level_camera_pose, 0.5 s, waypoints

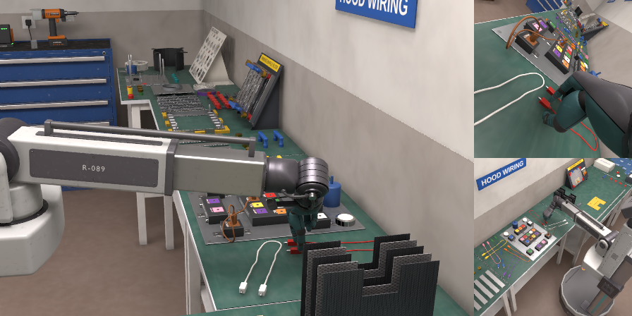R 144 641 1256, 9 100 1, -13 0 99, 10, tips 15 27 122, 16 67 123, 6 36 87, -9 31 78, -18 32 70. Base. Camera 678, 0 33 95, 100 0 0
R536660564509600501487500599010t500500500i500500500m500500500r500500500l500500500 B500500500

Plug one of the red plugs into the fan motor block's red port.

R536666567509600500497500600009t500501500r500499499l501500500
